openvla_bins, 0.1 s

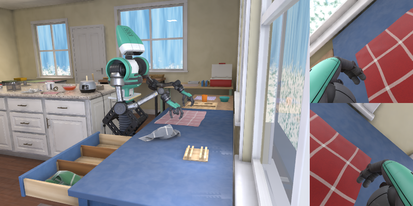R 158 104 1722, 4 98 20, 94 3 -34, 48, tips 15 15 124, 24 78 125, 6 78 125, -10 40 66, -22 39 60. L 302 18 2106, 4 98 20, -94 -3 33, 48, tips 15 -15 124, 23 -78 126, 6 -78 125, -10 -40 66, -22 -39 60. Base. Camera 1329, -3 -98 -20

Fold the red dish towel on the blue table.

128 134 129 128 128 128 127 128 128 128 128 128 128 128 128 128 128 128 128 128 128 128 129 134 128 128 128 128 127 128 128 128 128 128 128 128 128 128 128 128 128 128 128 128 128 128 128
